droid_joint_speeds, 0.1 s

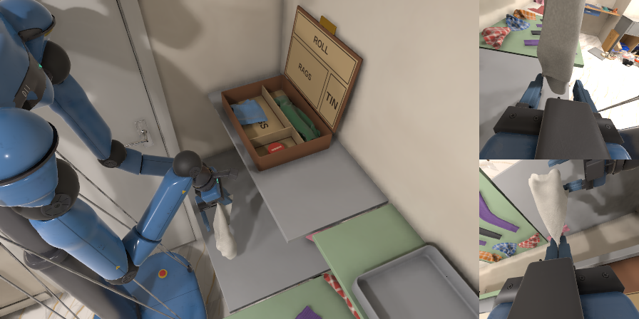R joints -24 -3 133 -10 -109 -149, 428 -103 350, 39 -1 -92, 19 98 7, 6. L joints -12 1 65 76 -72 -110, 392 -58 144, 0 -94 -34, -100 0 0, 61. Torso joints 840. Base. Camera 303 -669 1196, 20 63 -75, 93 -36 -5

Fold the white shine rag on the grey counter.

[0.00, 0.00, 0.00, 0.00, 0.00, 0.00, 1.00, -0.09, 0.04, -0.08, 0.05, 0.09, -0.03, 0.35, 0.000, 0.000, 0.000, 0.00]
